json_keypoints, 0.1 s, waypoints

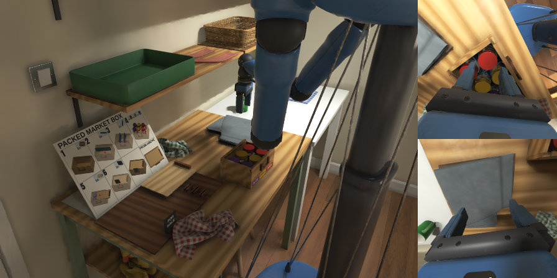R 584 -281 177, 0 0 -100, -33 94 0, 94. L 356 -136 124, 0 0 -100, -83 56 0, 54. Base. Camera -367 870 815, 63 -61 -48, -69 -72 0
{"right": {"points": [583.9, -281.0, 297.3, 602.7, -334.8, 177.3, 565.4, -227.1, 177.3]}, "left": {"points": [356.6, -136.2, 244.1, 325.8, -115.7, 124.1, 387.2, -157.0, 124.0]}, "base": [0.0, 0.0, 0.000]}

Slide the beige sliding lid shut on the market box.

{"right": {"points": [584.1, -280.7, 297.1, 602.6, -334.7, 177.2, 565.7, -226.9, 177.1]}, "left": {"points": [357.9, -129.1, 244.1, 328.3, -109.5, 124.1, 387.2, -149.0, 124.1]}}
